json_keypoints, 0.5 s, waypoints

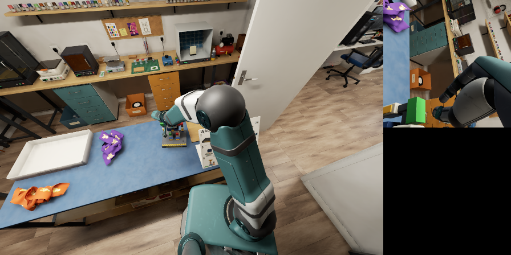R 504 436 1070, 47 2 -88, 32 93 19, 2, tips 15 34 124, 16 59 126, 6 44 74. Base. Head 7 53. Camera 13 183 1686, 59 8 -80, 13 -99 0
{"arm": {"points": [446.8, 434.4, 1175.7, 500.1, 426.1, 1067.9, 507.2, 446.6, 1072.1], "thumb": [15.3, 33.9, 124.2], "index": [16.1, 58.5, 125.8], "middle": [6.3, 43.5, 74.0]}, "base": [0.0, 0.0, 0.000], "head": [0.128, 0.933]}

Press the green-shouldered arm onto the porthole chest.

{"arm": {"points": [513.4, 433.5, 1189.8, 517.1, 423.4, 1069.9, 530.8, 438.5, 1070.7], "thumb": [15.4, 41.3, 124.3], "index": [16.4, 51.3, 125.8], "middle": [5.9, 44.0, 74.1]}, "head": [0.130, 0.933]}
